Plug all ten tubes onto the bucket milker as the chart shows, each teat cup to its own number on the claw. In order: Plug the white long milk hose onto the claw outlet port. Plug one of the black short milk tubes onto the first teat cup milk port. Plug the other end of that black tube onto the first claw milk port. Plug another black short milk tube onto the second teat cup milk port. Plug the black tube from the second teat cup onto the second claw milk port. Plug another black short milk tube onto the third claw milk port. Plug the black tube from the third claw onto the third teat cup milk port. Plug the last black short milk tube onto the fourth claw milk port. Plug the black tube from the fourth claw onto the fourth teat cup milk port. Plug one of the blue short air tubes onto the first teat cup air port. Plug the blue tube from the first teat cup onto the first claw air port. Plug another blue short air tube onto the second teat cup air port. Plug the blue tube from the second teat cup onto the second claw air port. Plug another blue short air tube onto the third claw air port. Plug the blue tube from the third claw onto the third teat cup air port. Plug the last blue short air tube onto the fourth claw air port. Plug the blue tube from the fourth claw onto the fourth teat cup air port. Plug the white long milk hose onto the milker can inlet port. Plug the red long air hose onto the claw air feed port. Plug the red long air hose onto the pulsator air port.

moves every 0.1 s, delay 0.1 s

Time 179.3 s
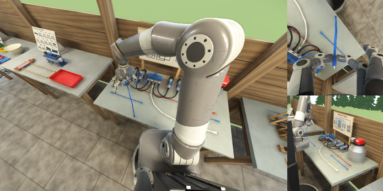C556 R465638368493600502405494470005t500483656i530594676m500512659r470594677e531530298 E502556

R502497546499538507500
R506507552499534508500
R510518557499528509500
R514528556500519509500
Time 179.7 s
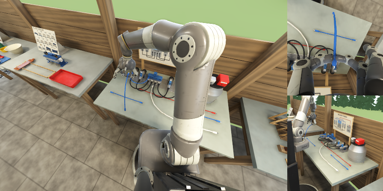C556 R466637386487599505403486518005t500483656i530594676m500512659r470594677e530535308 E502556

R517534553502511509500
R519538549503504508500
R519542547504501508500
R518545545504500508500
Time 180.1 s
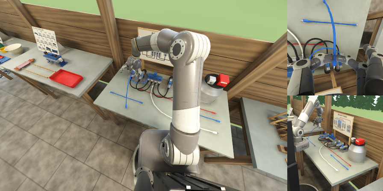C556 R473654412475596509411473537005t500483656i530594676m500512659r470594677e534547324 E502556

R517547542504499508500
R516551537504499507500
R514555532504500507500
R511554524503500505500
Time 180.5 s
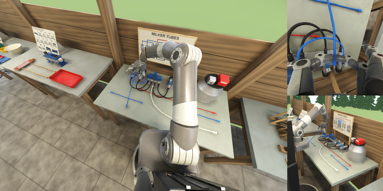C556 R480672427466593512414464535005t500483656i530594676m500512659r470594677e542564339 E502556

R508549517502500504500
R504538510
R503526505501500501500
R502513501
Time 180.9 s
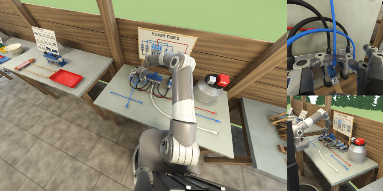C556 R483694436460591514416458535005t500483656i530594676m500512659r470594677e546581347 E502556

hold
hold
hold
R500500500
R501500502
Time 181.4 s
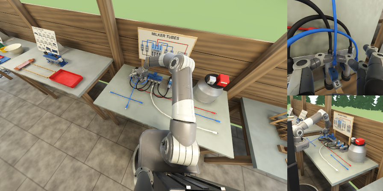C556 R484696436460591514416458535005t500483656i530594676m500512659r470594677e546583348 E502556

R503500506501500500500
R504500508
R503501507
R502501506t500516489m500474483
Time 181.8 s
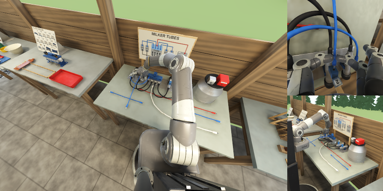C556 R485696438460591515416458534005t500483656i530594676m500512659r470594677e546584349 E502556

R502500506
R502499505
R502499505
R503500506
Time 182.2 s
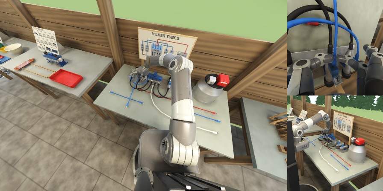C556 R486696440460591515416458534005t500484656i530594676m500512659r470594677e546586350 E502556

R504500507
R504499509
R504499509
R506499510
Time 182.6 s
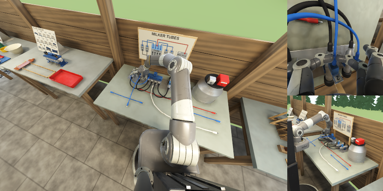C556 R486696442460591515416458535005t500483656i530594676m500512659r470594677e546588351 E502556

R507498512
R506499511
Rt500516491m500473482
hold
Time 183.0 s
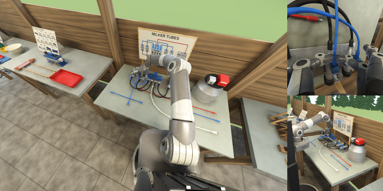C556 R487696444460591514416458535005t500483656i530594676m500512659r470594677e545590352 E502556

hold
hold
R503499504
R500499499
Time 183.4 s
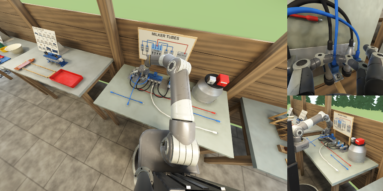C556 R487696444460591515416458535005t500483657i530594676m500511659r470594677e545590352 E502556

R499500498
R499500497500500500500
hold
hold
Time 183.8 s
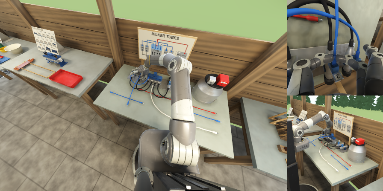C556 R486696443461591516416457534005t500484657i530594676m500512660r470594677e545588350 E502556

R499500498
hold
Rt500512493m500479486
R499500498t500504498m500492496
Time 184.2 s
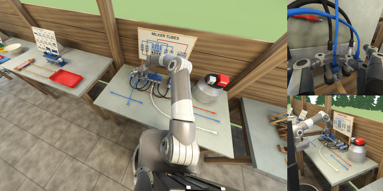C556 R486696443460591516416458534005t500484657i530594676m500512660r470594677e545588350 E502556

Rt500499500m500500501
Rt500498500m500501500
Rt500497499m500502499
Rt500496499m500503499
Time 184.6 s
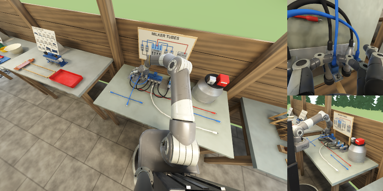C556 R486696443460590515416457534009t500482657i530594676m500514661r470594677e545588350 E502556

R500500498t500494500i500514493m500507499r500515492
Rt500494501i500517491m500506500r500517491
Rt500494502i500521488r500520488
Rt500494502i500514491r500516489
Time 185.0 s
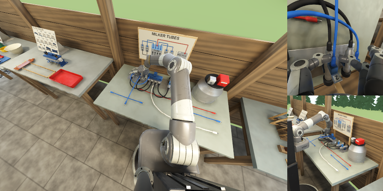C556 R486696443460591515416457534018t500478657i530608669m500520660r470608669e545588350 E502556

R503498498i500512491r500512490
R503492492i500508494r500507494
R504484485500502499500t500496501r500504496
R503474476496508497500i500502498
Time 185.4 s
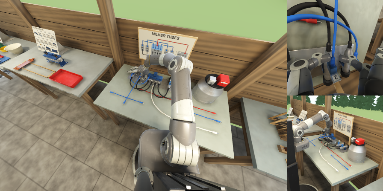C556 R485694441460590515416457534021t500476658i530624658m500520660r470623659e546586349 E502556

R501466470492515495500t500494500i500501499m500501500
R491466468488524493500t500499500i500503497r500501499
R486472468485531492500t500503499
R485480470485535492500
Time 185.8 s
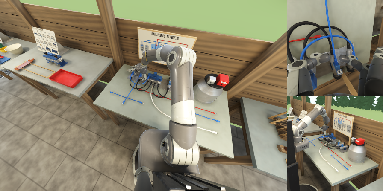C556 R484681429471595512427470561025t500472658i530622659m500521660r470624657e539569342 E502556

R488486472487537493500
R489491472488538494500t500502500
R488493472490538494500
R488495473492538493500
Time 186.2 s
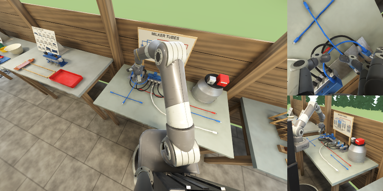C556 R479676416485599506471490595022t500476658i530623659m500521660r470624657e523559334 E502556

R488497473493538493500
R488500473494538494500
R488503474496538495500
R488505474497538495500
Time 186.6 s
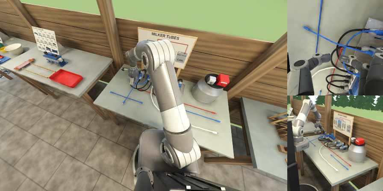C556 R474675405496600502529499596022t500476658i530623659m500521660r470624657e510555326 E502556

R489507473498539495500
R489510474499539496500
R489512474500538497500
R489514474501538497500
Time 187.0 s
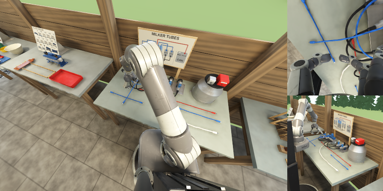C556 R470678395502600500573498568022t500476658i530623659m500521660r470624657e499553319 E502556

R488516474502539498500
R487523472502539498500
R487532470501537498500e475510489
R487539471501529498500e476514493
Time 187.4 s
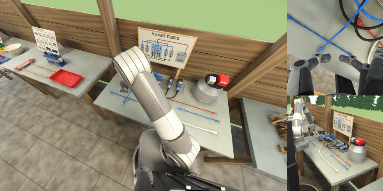C556 R464686383505600500599495515022t500476658i530623659m500521660r470624657e488554312 E502556

R489541475501521499500
R492534481501513500500
R495523488500507500500
R498511494
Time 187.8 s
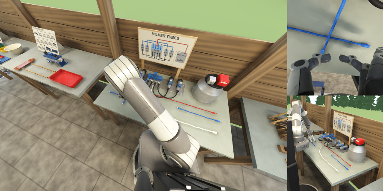C556 R459702372507600499598493480022t500476658i530623659m500521660r470624657e479561310 E502556

hold
hold
hold
R496502501503505499500
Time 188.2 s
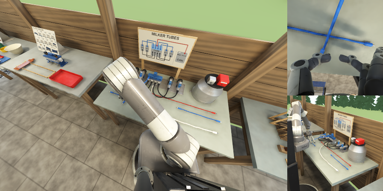C556 R459705371507600498597493478022t500476658i530623659m500521660r470624657e478562311 E502556

R490505502506511497500
R486506502508515496500
R484507504509517495500
R484509505510518496500
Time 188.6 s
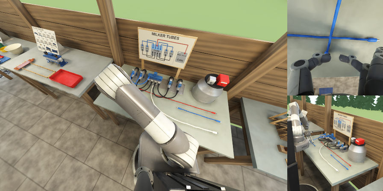C556 R454707372512599505591491460022t500476658i530623659m500521660r470624657e471565306 E502556

R484511504510517496500
R490515502507511498500
R496517500503504499500t500504500i500502498m500496500
R501511501501501500500
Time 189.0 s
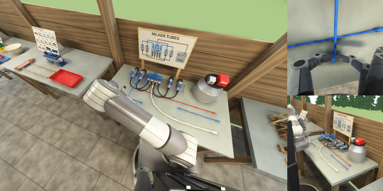C556 R449712373518598513581493442022t500476658i530623659m500521660r470624657e460575298 E502556

R500503500t500504500m500495500
Rt500504500m500495500
Rm500495500
Rt500504500m500495500
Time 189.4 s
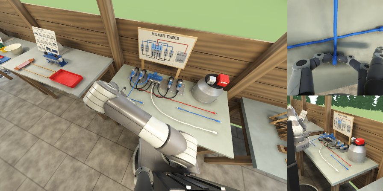C556 R449715373518597514580493441011t500481658i530622660m500516660r470624657e459577298 E502556

Rt500505497i500501499m500491495r500498503
Rt500511492i500498502m500481487r500495504
R500499500t500516488i500494504m500473480r500493506
R500493500t500515490i500492506m500474482r500492506
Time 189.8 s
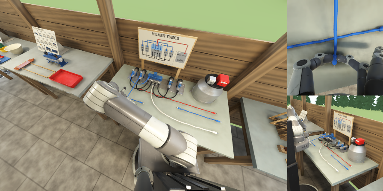C556 R449715373518597514581493441007t500483657i530619662m500513659r470621660e459577298 E502556

R500484500t500516491i500492506m500473483r500492506
R501477500i500492505r500492506
R501476500i500492505r500492505
R501485501i500493504m500473482r500492505
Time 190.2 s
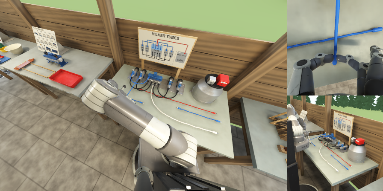C556 R449707373518597514581494441006t500484657i530609669m500513659r470611667e460573296 E502556

R500495501i500492505r500492505
Ri500493504r500492505
R500500500r500492504
R502499500499499500500r500493503
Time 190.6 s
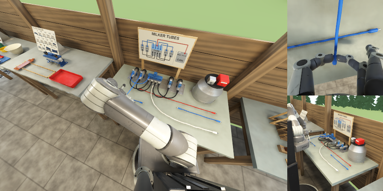C556 R449705373518597514581493441006t500484657i530600674m500513659r470602673e461571295 E502556

R507495502498494500500i500498501r500494502
R513489504496487500500
R523481506494478501500
R531475509492471502500
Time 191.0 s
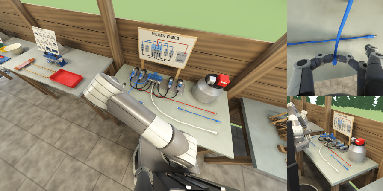C556 R453702374516598512588491454006t500484657i530598675m500513659r470594676e464568297 E502556

R537471511491465503500
R539469512491461503500
R538471512492461504500
R537474511493462504500
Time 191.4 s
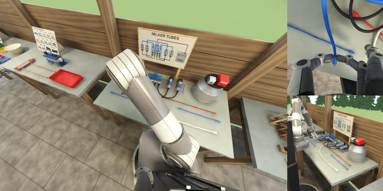C556 R466691378508599507600492500006t500484657i530598675m500513659r470594676e484553306 E502556

R536478511495462504500
R534481511497461504500
R534484511499461504500
R534487511500460504500
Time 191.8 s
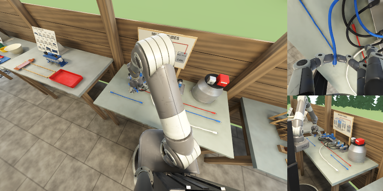C556 R484680383499600503578499563006t500484657i530598675m500513659r470594676e505544312 E502556

R533491511501460503500
R532493510503460503500
R530495510505459503500
R528496512506460504500
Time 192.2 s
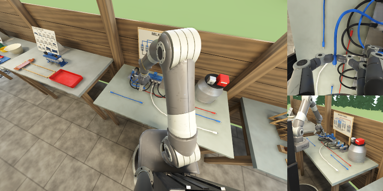C556 R498676388492600504527499596006t500484657i530598675m500513659r470594676e522541314 E502556

R525498515507460504500
R522501517508460505500
R517503519510461506500
R514505520512462507500
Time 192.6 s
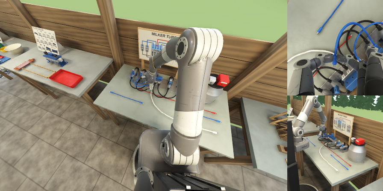C556 R508676395482598507467487593006t500484657i530598675m500513659r470594676e537542317 E502556

R510507522514463508500
R508509524516464508500
R509514529518468506500
R510518533519474504500
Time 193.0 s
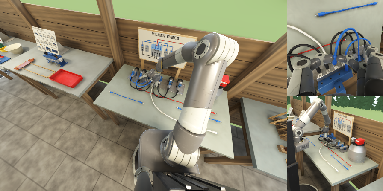C556 R512679405466593514425464556006t500484657i530598675m500513659r470594676e556549323 E502556

R510519529515485502500
R508516522510495500500
R504510512
R501504504502501500500
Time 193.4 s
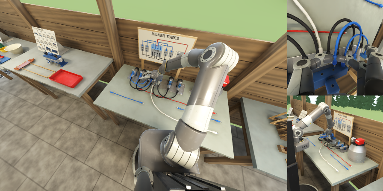C556 R516685416461589524417455534006t500484657i530598675m500513659r470594676e569560329 E502556

hold
R500500499
hold
hold
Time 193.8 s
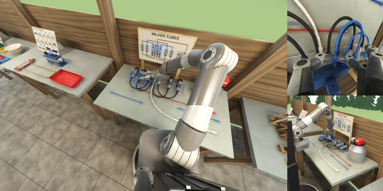C556 R516686417461589526418454533006t500484657i530598675m500513659r470594676e569561329 E502556

hold
hold
Ri500499500m500473481
hold
hold
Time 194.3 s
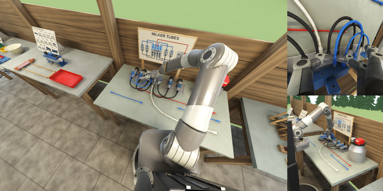C556 R516687417461589526418454534006t500484657i530598675m500513659r470594676e569561329 E502556

Ri500498501
hold
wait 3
R502500505
R504501509499499500500
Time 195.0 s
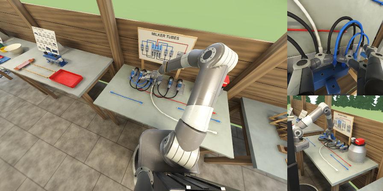C556 R516687417461589526418454534006t500484657i530595677m500513659r470594676e569561329 E502556

R504501508
R503500507
R502500506
R502500505
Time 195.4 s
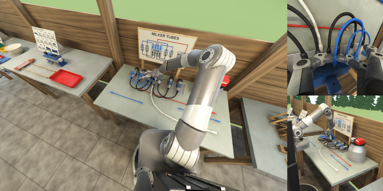C556 R518687420461589524417455533006t500484657i530595677m500513659r470594676e570563331 E502556

R502500505
R502499505
R503499507
R504499509
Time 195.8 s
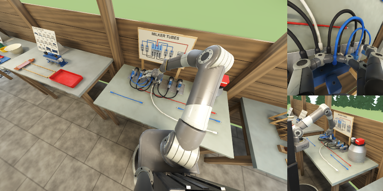C556 R518687422461589524417455533006t500484657i530595677m500513659r470594676e570564332 E502556

R504499509
R505498510
R506498512
R506498513
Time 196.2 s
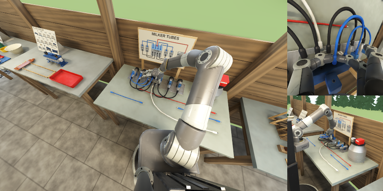C556 R519687424461589524417455534006t500484657i530595677m500513659r470594676e570565333 E502556

hold
hold
R502499505
R500499500
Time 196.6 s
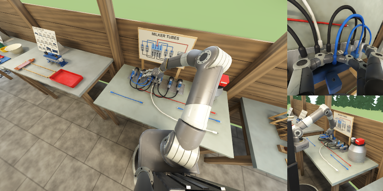C556 R520686425461589524418455534006t500484657i530595677m500513659r470594676e570566334 E502556

R499499498
R499499497
hold
hold
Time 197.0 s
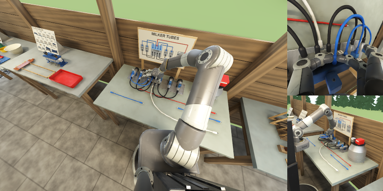C556 R519686424461589525417455533006t500484657i530595677m500513659r470594676e570564332 E502556

Rt500508495m500485492
Rt500501500m500499500
Rt500499500m500501500
Rt500498499m500502499
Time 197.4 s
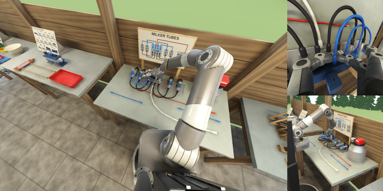C556 R519686424461589525417455533009t500482657i530595677m500514660r470594676e570565332 E502556

R499500498t500496499m500502499
Rt500495500i500508496m500504500r500509496
Ri500517491m500504500r500519490
Rt500499501i500518489r500517490
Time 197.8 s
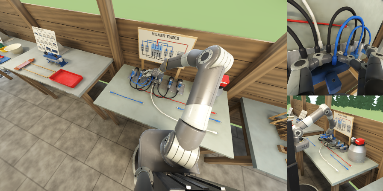C556 R519686423461589524417455533016t500478657i530599674m500518660r470599674e570564332 E502556

Ri500515490r500518488
Ri500512491r500513490
R501496497i500510492r500509494
R503488492i500507494r500505496
